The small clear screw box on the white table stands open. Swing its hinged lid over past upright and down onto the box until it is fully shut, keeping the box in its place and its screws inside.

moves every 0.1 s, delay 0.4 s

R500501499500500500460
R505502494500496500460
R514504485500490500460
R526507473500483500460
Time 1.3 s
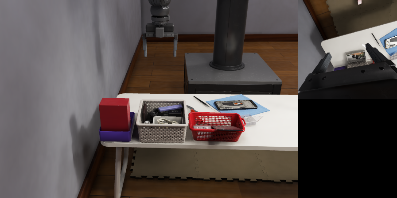C525 R509594556499600499600501493110e535442580

R535509463499477500460
R541510458499473500460
R543510456499472500466
R543510455499472500500
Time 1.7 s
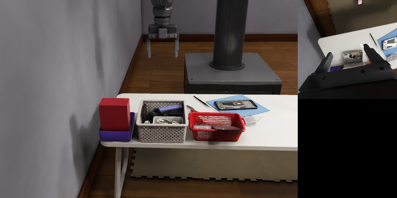C525 R514595550499600499600501505090e538443576

R543511456499472500500
R543511456499471501500
R543511455499471501500
R543512455499472501500
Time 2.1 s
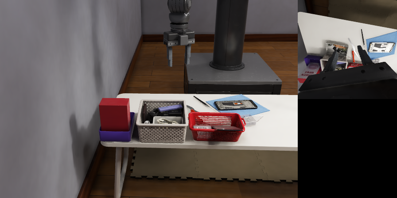C525 R531598532500600498590501543054e548448567

R542512456498472500500
R543513456498471501500
R542513456499472501500
R544514455499472501500
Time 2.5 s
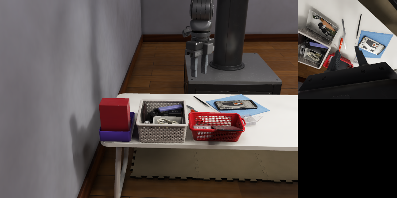C525 R548602514500600497566502575047e559455559

R542515456498472501500
R542516457498472501500
R540517458498473501500
R534517464499478501500
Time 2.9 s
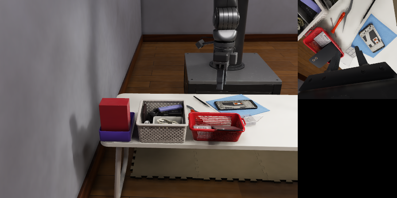C525 R565607495501600495530504595047e568467554

R526516472499483501500
R516512483499490500500
R507507492499496500500
hold
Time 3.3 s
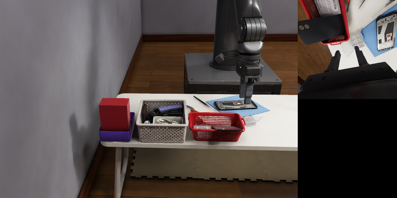C525 R581613478501600494494506600047e579484552

hold
hold
hold
hold
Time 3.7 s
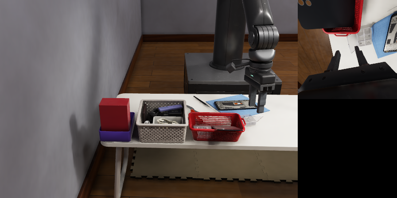C525 R585616474501600493485507599047e583491552

R500503498
hold
R500503499
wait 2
R499510500500500500497
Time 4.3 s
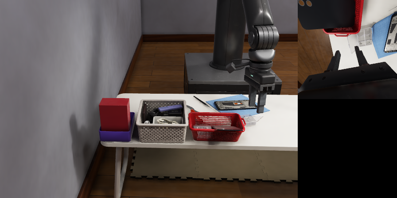C525 R585616474501600493485507599047e583492552

R499517502499500500496
R499524505
R498524505499501500500
R498524506500501500497
R499521505
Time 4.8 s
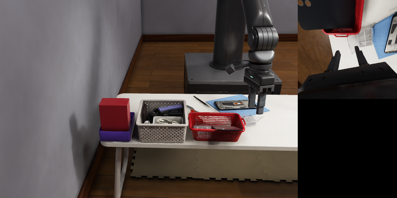C525 R584619475501600493485507599044e583495553

R499518503500500500497
R500516503499500500500
R500509501495500499497
R500503501490500498500
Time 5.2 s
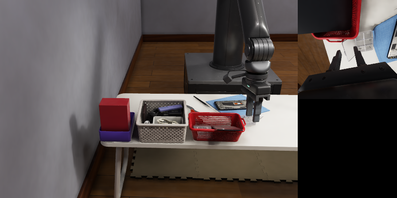C525 R584628477501600492486508599040e584502555

R499499502487500498497
R498498503485500497500
R499498503483500497497
R498497504481500497500
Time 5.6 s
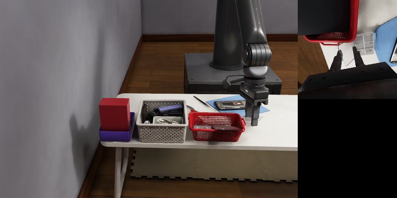C525 R584631478502599485486515598034e582501555

R499497505481500496497
R498497506481500496500
R499498506481500496497
R499499506481500497500e503501499
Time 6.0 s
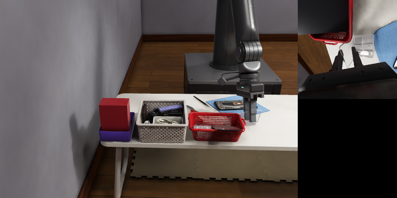C525 R584629480505593463486538592028e578490553

R498501507482500497497
R498501507483500497500
R499502505485500498500
R499502504488500498500
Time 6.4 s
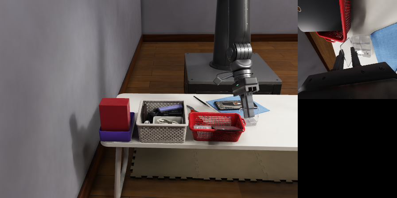C525 R583628483509579439489561578022e580488552

R500499504499500500500
R499496506511500502500
R499492506520500504500
R498493508526500504500
